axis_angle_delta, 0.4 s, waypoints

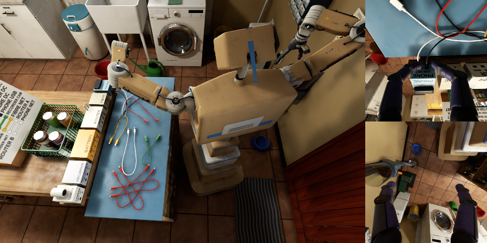R 227 -439 252, 0 0 -100, 0 100 0, 126, tips 0 -74 146, 0 74 147. L 430 570 118, 9 29 -95, -96 29 0, 22, tips 0 20 146, 0 -19 147. Base. Camera -453 344 1077, 47 -9 -88, -24 -97 -3

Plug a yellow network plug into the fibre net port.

right position: 0.0 0.1 10.0; rotation: 0.98 -0.19 -0.01 0.1
left position: 0.0 -0.1 10.0; rotation: -0.44 0.90 -0.04 0.3; gripper: 2.2; thumb: 0.0 0.0 0.0; index: 0.0 0.0 0.0
base: 0.0 0.0 0.0
